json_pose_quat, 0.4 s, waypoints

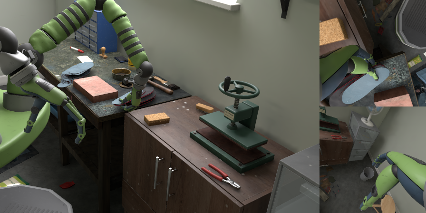R 448 -370 359, 0 0 -100, 100 0 0, 118, tips 15 -28 141, 23 110 144, 6 110 144. L 404 484 50, -70 48 -53, -44 30 85, 6, tips 15 -29 147, 26 -50 143, 7 -51 143. Camera 824 -1127 849, -13 89 -44, 98 17 7
{"right": {"position": [0.448, -0.370, 0.359], "rotation": [0.000, -0.707, -0.707, 0.001], "gripper": 0.118, "thumb": [0.015, -0.028, 0.141], "index": [0.023, 0.110, 0.144], "middle": [0.006, 0.110, 0.144]}, "left": {"position": [0.404, 0.484, 0.050], "rotation": [0.224, 0.407, -0.774, -0.430], "gripper": 0.006, "thumb": [0.015, -0.029, 0.147], "index": [0.026, -0.050, 0.143], "middle": [0.007, -0.051, 0.143]}}

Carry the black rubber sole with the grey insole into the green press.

{"right": {"position": [0.448, -0.369, 0.359], "rotation": [0.000, -0.707, -0.708, 0.001]}, "left": {"position": [0.415, 0.476, 0.090], "rotation": [0.225, 0.406, -0.776, -0.427], "gripper": 0.000, "thumb": [0.017, -0.063, 0.142], "index": [0.020, -0.032, 0.134], "middle": [0.006, -0.042, 0.138]}}
